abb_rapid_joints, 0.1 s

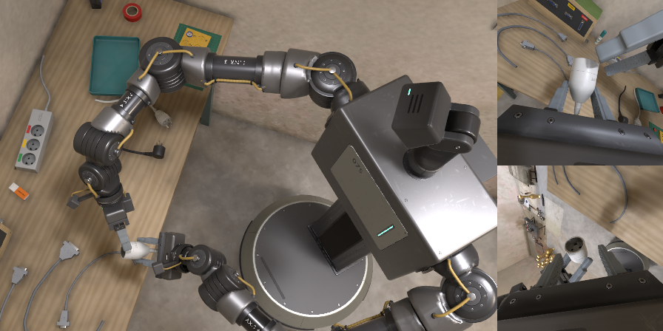R joints 76 42 -79 77 -63 17 133, 616 -230 249, 10 59 -80, -10 -79 -60, 66. L joints 63 0 -91 79 -20 -41 -74, 592 -186 204, 57 -58 -59, -52 -81 29, 42. Torso joints 898. Camera 605 97 1617, -25 -24 -94, -87 48 10
T_ROB_R: MoveAbsJ [75.9,41.5,-79.1,76.6,-63.5,16.5,132.9], vmax, fine, tool0;
T_ROB_R: g_MoveTo 66.3;
T_ROB_L: MoveAbsJ [63.5,-0.3,-90.9,78.9,-20.1,-40.5,-74.3], vmax, fine, tool0;
T_ROB_L: g_MoveTo 41.6;
Set_torso [897.7];

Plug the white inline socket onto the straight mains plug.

T_ROB_R: MoveAbsJ [73.8,47.6,-77.4,81.8,-65.2,14.6,138.2], vmax, fine, tool0;
T_ROB_L: MoveAbsJ [63.2,-0.4,-90.5,79.0,-20.4,-40.0,-73.9], vmax, fine, tool0;
T_ROB_L: g_MoveTo 31.7;
